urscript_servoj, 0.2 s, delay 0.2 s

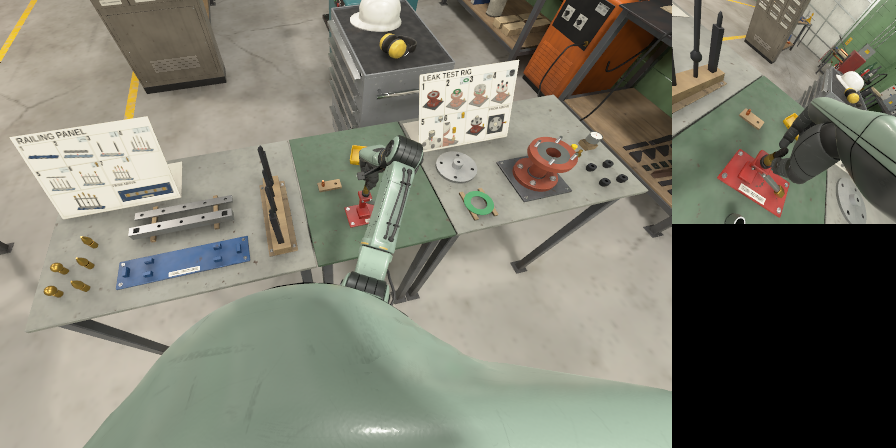R joints 32 26 87 21 -82 -32, 656 -261 1060, 0 1 -100, 100 5 0, 9, tips 20 36 148, 21 76 150, 8 53 88, -13 48 79. Torso joints 826. Base. Camera 96 -17 1791, 50 -13 -86, -24 -97 0
servoj([0.5659, 0.4466, 1.5269, 0.3633, -1.4363, -0.5587])
rq_move(235)
set_thumb([0.020, 0.036, 0.148])
set_index([0.021, 0.076, 0.150])
set_middle([0.008, 0.053, 0.088])
set_ring([-0.013, 0.048, 0.079])
set_torso([0.826])
set_base([0.000, 0.000, 0.0000])

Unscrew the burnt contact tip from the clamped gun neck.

servoj([0.4416, 0.3779, 1.6379, -0.0443, -1.3727, 0.0673])
set_thumb([0.019, 0.036, 0.148])
set_middle([0.008, 0.053, 0.089])
set_base([0.000, 0.000, 0.0001])
